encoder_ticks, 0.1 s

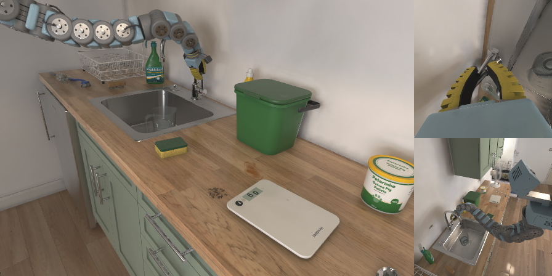R joints -14 21 22 9 44 -27 43, 890 -112 1051, 53 25 -81, -73 -36 -58, 19. Torso joints 528. Base. Camera 102 -1138 1371, 57 69 -45, 78 -62 4
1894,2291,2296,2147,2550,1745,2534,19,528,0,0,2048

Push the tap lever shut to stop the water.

1884,2274,2311,2162,2587,1738,2562,18,528,0,0,2048
